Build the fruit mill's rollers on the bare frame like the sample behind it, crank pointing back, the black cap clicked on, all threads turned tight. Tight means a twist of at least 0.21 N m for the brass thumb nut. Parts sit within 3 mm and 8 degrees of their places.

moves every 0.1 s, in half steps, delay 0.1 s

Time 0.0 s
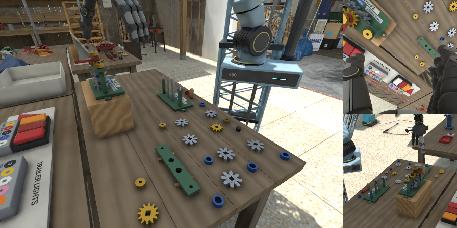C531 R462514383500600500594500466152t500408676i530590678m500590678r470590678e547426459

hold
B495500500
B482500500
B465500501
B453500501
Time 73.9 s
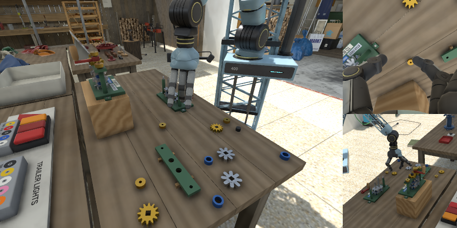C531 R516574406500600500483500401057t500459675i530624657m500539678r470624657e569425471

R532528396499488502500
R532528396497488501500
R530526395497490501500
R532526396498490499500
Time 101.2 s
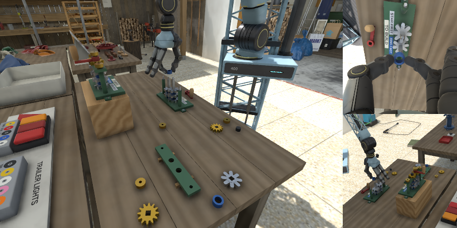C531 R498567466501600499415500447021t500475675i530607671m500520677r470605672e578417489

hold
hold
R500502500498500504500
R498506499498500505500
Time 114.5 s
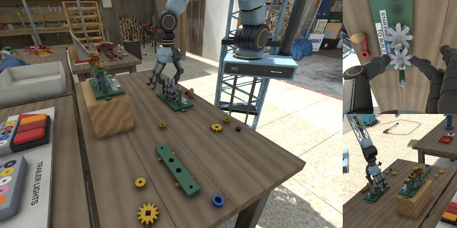C531 R498582466500600500408500462042t500467675i530595676m500533678r470602674e568422482

Rt500510498m500483496r500505497
R500502500t500503499m500494499r500502499
Rt500499500m500501500r500501500
hold
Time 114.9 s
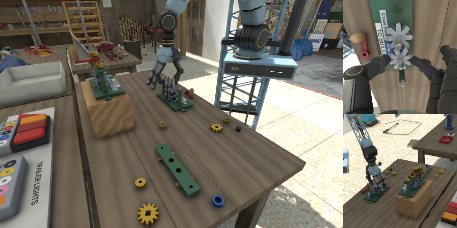C531 R498583466500600500408500462044t500466675i530595676m500534678r470603673e568422482

R500496500t500499500r500499500
R500476500m500501500r500498501
R502452496t500496500i500505497m500503500r500504498
R506426481t500493500i500514493m500505500r500511493
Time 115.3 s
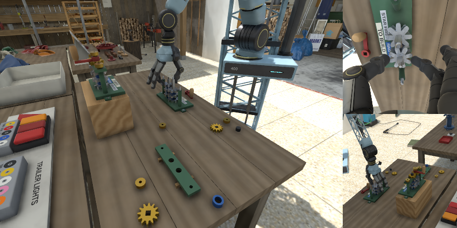C531 R498580466500600500408500462047t500465675i530595676m500535678r470602674e569422482

R509416460i500520488m500504500r500514491
R514434430i500519488r500514490
R520464408i500515489r500512490
R523494392r500508493
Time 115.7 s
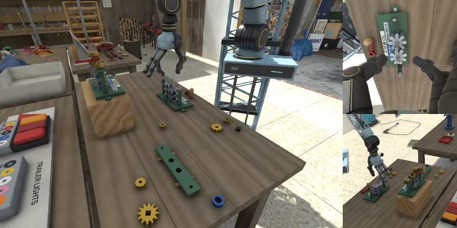C531 R501565455500600499408499462057t500459675i530616664m500539678r470617664e580417486

R525510391i500506495r500506495
R525518391500498500500i500504497
R525520391
R525520391
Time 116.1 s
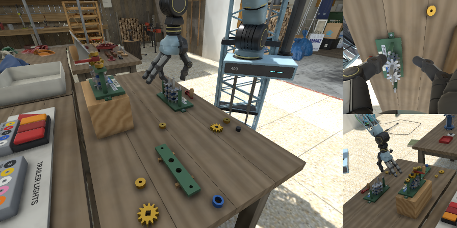C531 R506567433500600500408500461057t500459675i530624657m500539678r470624657e579419478

R525520391
R525520391
R524520393
R524518393498498499500
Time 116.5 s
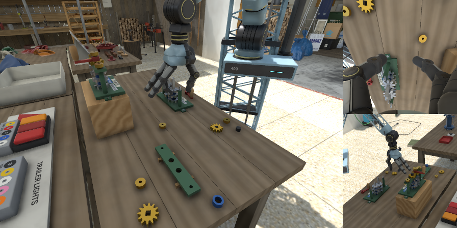C531 R511571410500600501408500461057t500459675i530625657m500539678r470624657e578424466

R525518391
R525520391
R525520391
R524520393499498502500
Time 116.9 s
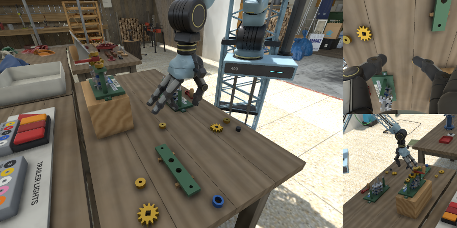C531 R516575388500600501408501460057t500459675i530625657m500539678r470624657e576430453

R523520392
R525520391
R525518391
R524518393
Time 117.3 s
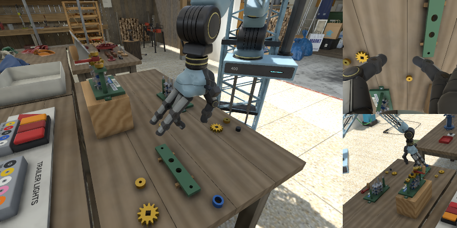C531 R522579365500600501409500460057t500459675i530625657m500539678r470624657e577438439

R524520393497498501500
R525520391
R524518393
R525520391
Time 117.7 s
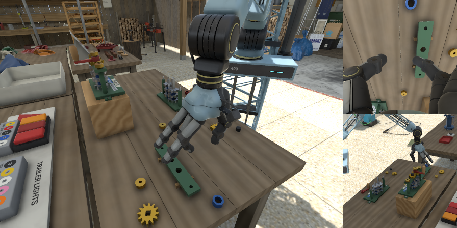C531 R527583343500600501409500459057t500459675i530625657m500539678r470624657e577449426

R524522393
R522528398498498499500
R521536411
R513546442
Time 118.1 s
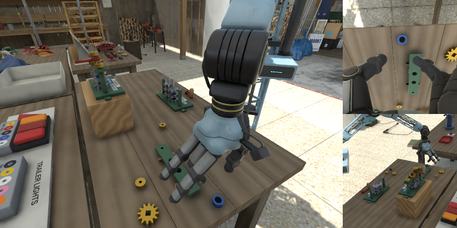C531 R532588321500600501409501458057t500459675i530625657m500539678r470624657e578463413

R506546472
R501528492
hold
hold
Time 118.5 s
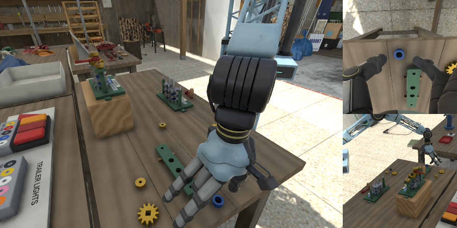C531 R533596315500600500409500458057t500459675i530625657m500539678r470624657e577472407

R499498502
R499502502t500501500m500498500
R500512504t500504500m500495500
R499524506
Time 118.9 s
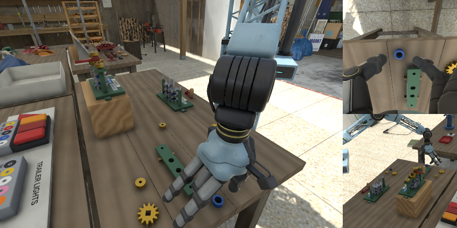C531 R533596315500600500409500458056t500459675i530625657m500539678r470624657e578472407

R500530504t500504500m500495500
R501526503t500504500m500495500
R502522501t500504500
R500522500t500501500
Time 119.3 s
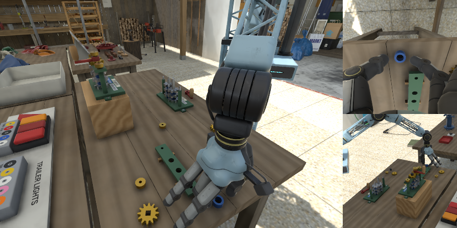C531 R534602316500600500409500458046t500464676i530625657m500532678r470624657e577473406

Rt500506499i500496503m500491498r500498502
Rt500502500i500500499m500499500r500500499
Rt500504500i500499500m500495499r500499500
Rt500501501i500503498m500504501r500502498
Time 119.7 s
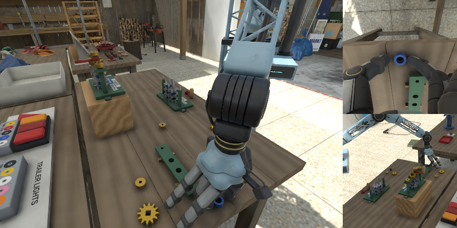C531 R534604316500600500409500458038t500466675i530623658m500528677r470622659e577475405

Rm500500501
Rt500504500m500497501
Rt500505500
Rt500505500m500495500
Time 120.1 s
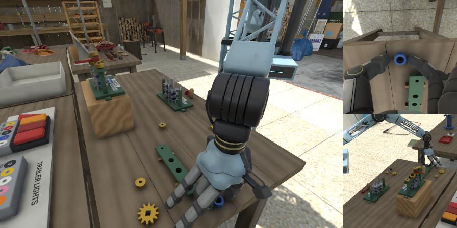C531 R533604316500600500409500458036t500468676i530625656m500527678r470622659e577475405

Rt500505500m500495500
Rt500505500m500495500
Rt500505500m500495500
Rt500505500m500495500
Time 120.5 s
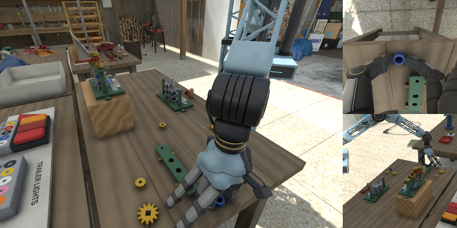C531 R534604316501600500409500458026t500472676i530625657m500522678r470622659e577475405

Rt500503499i500499501m500495498r500502498
Rt500508497i500496503m500487495r500499501
Rt500513495i500492506m500480491r500495504
Rt500515495i500493506m500479492r500492506
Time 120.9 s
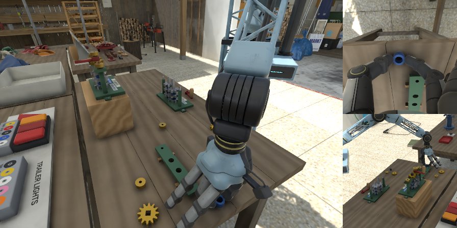C531 R534604316501600500409500458023t500473676i530622659m500520678r470621660e577475405

R497500501i500492506m500479492r500491507
R497480501i500492506r500492506
R497458507i500492506r500492505
R494440532i500492505
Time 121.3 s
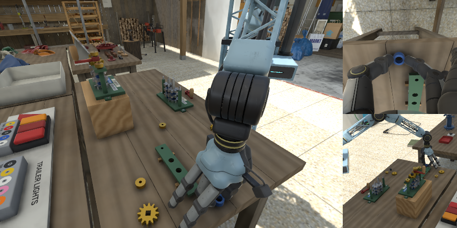C531 R533601316500600500409500458022t500474675i530612667m500519678r470611668e577474406

R487440562500498500500i500492505r500495503
R481450586r500493504
R479464600502498501500i500494503r500493504
R478472606502498501500
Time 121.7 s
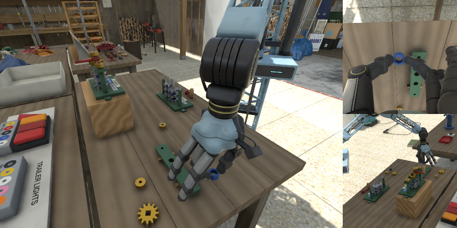C531 R530590330500600499410500457022t500474675i530604672m500519678r470603673e577461414

R478472606500496500500i500495502r500497501
R478472606501496498500i500495502r500498501
R478474606i500495502r500497501
R479474605503498499500
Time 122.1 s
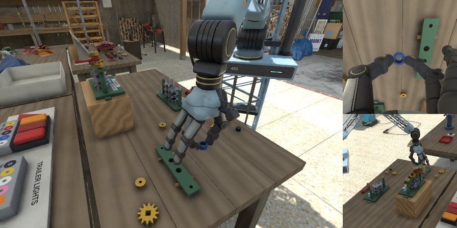C531 R526585352500600499411500455022t500474675i530597675m500519678r470598675e576447428

R479472605
R478472606502496501500r500498501
R478472606
R478472606503498499500
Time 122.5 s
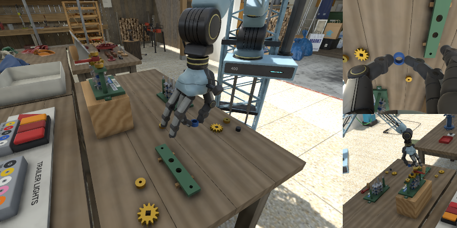C531 R521579374499600499412499453022t500474675i530595676m500519678r470595676e576436442

R477472604503498499500
R477472604
R479472605501496498500
R479472605
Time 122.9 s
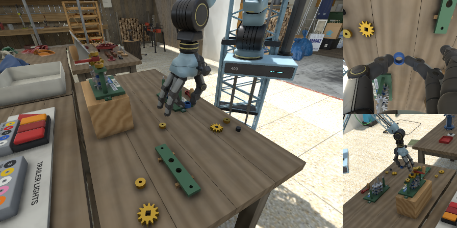C531 R517574395500600499412499452022t500474675i530595676m500519678r470595677e577428456

R478474606502498501500
R478472606502498501500
R479472605
R479472605503496499500
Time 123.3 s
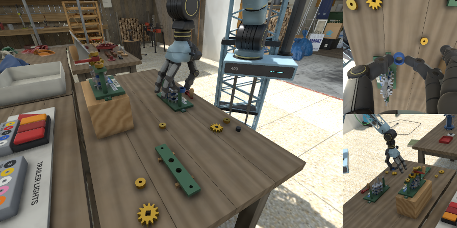C531 R512568417500600499414499450022t500474675i530595676m500519678r470595677e579422470

R479474605
R479472605
R479474605500498500500
R478482602500496500500
